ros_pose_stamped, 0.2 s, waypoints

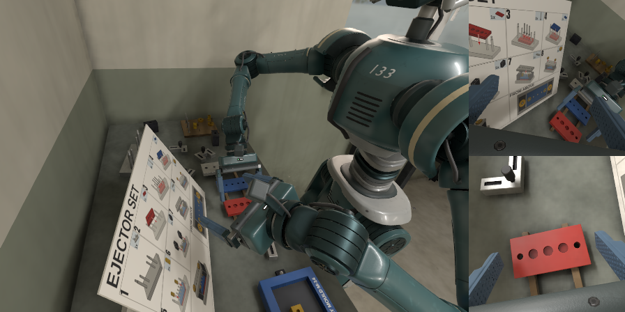R 360 -5 910, -10 58 -81, 98 18 1, 110. L 429 189 1094, 52 -75 -40, -71 -64 28, 110. Base. Camera 484 504 1424, -14 -80 -58, -99 12 7
right_pose: {position: {x: 0.3598, y: -0.0047, z: 0.9099}, orientation: {x: -0.609, y: -0.731, z: -0.201, w: 0.235}}
right_gripper: {position: 0.1100}
left_pose: {position: {x: 0.4290, y: 0.1894, z: 1.0935}, orientation: {x: 0.793, y: -0.269, z: 0.441, w: 0.324}}
left_gripper: {position: 0.1100}
base: {forward: 0.0000, left: 0.0000, turn_left: 0.000}

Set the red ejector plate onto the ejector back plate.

right_pose: {position: {x: 0.3595, y: -0.0054, z: 0.9068}, orientation: {x: -0.609, y: -0.731, z: -0.201, w: 0.234}}
left_pose: {position: {x: 0.4290, y: 0.1895, z: 1.0935}, orientation: {x: 0.793, y: -0.269, z: 0.441, w: 0.324}}
base: {forward: -0.0002, left: -0.0001, turn_left: 0.000}
